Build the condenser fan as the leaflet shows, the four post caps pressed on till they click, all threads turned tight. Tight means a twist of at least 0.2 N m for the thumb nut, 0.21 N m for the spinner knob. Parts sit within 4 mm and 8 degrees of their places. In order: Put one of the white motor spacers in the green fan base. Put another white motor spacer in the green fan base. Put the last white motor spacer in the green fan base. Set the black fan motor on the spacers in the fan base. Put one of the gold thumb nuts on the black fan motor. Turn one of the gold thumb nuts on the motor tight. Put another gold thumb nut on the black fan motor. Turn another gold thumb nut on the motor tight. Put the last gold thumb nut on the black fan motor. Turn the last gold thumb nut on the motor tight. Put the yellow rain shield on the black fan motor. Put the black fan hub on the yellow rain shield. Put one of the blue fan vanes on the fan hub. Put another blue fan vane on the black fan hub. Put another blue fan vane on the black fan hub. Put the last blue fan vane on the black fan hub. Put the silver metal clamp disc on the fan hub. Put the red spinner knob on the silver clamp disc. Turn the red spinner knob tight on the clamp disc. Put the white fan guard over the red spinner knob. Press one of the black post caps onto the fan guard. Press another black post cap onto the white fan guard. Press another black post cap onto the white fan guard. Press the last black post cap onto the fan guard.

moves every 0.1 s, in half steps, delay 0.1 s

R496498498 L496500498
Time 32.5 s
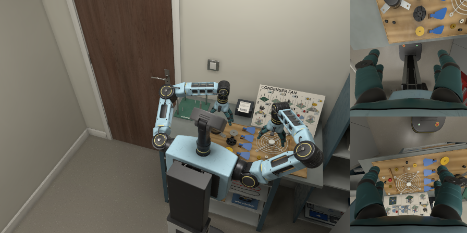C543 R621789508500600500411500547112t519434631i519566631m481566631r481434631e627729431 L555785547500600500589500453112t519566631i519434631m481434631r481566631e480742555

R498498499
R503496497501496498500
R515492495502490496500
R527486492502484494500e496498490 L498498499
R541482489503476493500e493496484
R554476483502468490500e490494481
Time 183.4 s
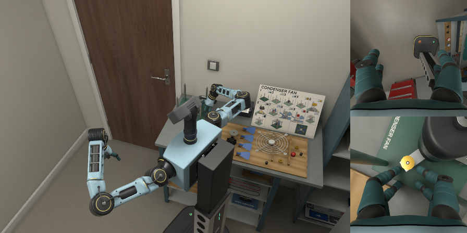C543 R540853640459591496490500600028t518478631i519523631m481522631r481478631e593777577 L401784468500600500565500576112t519566631i519434631m481434631r481566631e411764401

R493498497
hold
hold
hold
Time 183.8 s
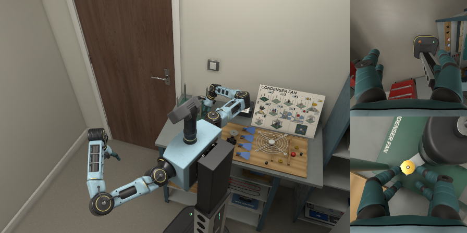C543 R538853640459591496490500600029t518477631i519523631m481522631r481478631e593777577 L401785468500600500565500576112t519566631i519434631m481434631r481566631e411764401

hold
hold
R509480499
R515460500
R522430500
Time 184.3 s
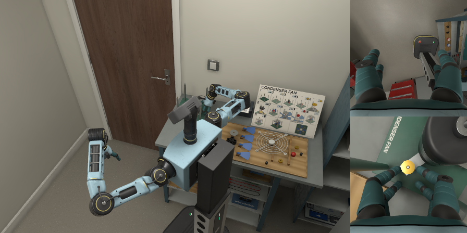C543 R539852640459591496490500600029t518477631i519523631m481522631r481478631e594777576 L401785468500600500565500576112t519566631i519434631m481434631r481566631e411764401

R522406498e518500477
R518386499e516502481
R510378497501502498500t500501500i500499500m500499500r500502500
R500388496499514491500r500501500
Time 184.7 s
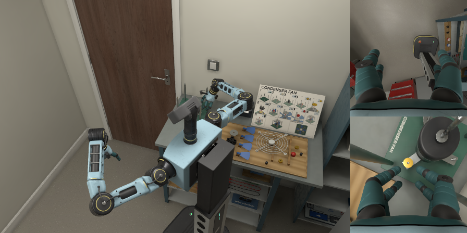C543 R542837640459591496490500600029t518477631i519523631m481522631r481478631e597777573 L401784468500600500565500576112t519566631i519434631m481434631r481566631e411764401

R492408493499528482500
R489436491496550472500r500499500
R487458490494568463500
R489474491490578457500m500501500
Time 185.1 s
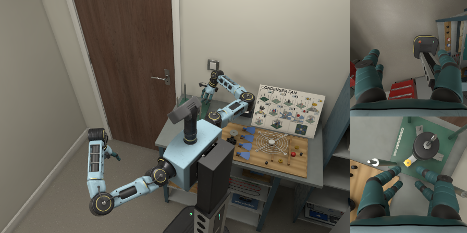C543 R541823639469595502508501600028t518478631i519522631m481522631r481478631e597775573 L401785468500600500565500576112t519566631i519434631m481434631r481566631e411764401

R488482493486582455500
R489486495481584458500
R489486495475586460500
R489488495471586465500
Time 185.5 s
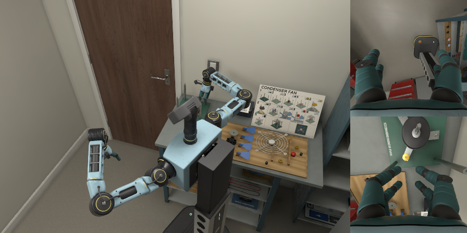C543 R540820638494600501553502585027t518478631i519522631m481522631r481478631e590774580 L401785468500600500565500576112t519566631i519434631m481434631r481566631e411764401

R489490495468584467500
R487492495467576474500
R488494493468568478500
R487504490474554485500
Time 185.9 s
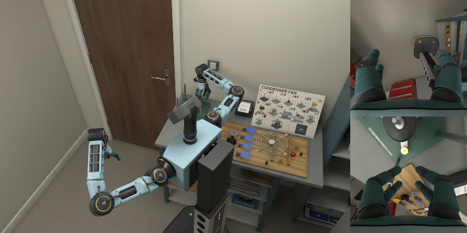C543 R538818638508598482586503551027t518478631i519522631m481522631r481478631e580775588 L401785468500600500565500576112t519566631i519434631m481434631r481566631e411764401

R485516489479540489500
R485536489488524493500
R487554490
R492568493
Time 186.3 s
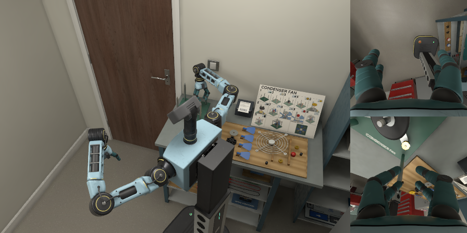C543 R535822636508595469595502531027t518478631i519522631m481522631r481478631e575776591 L401784468500600500565500576112t519566631i519434631m481434631r481566631e411764401

R498574495
R500576496
R502576496e499506502
R502576496e496504505
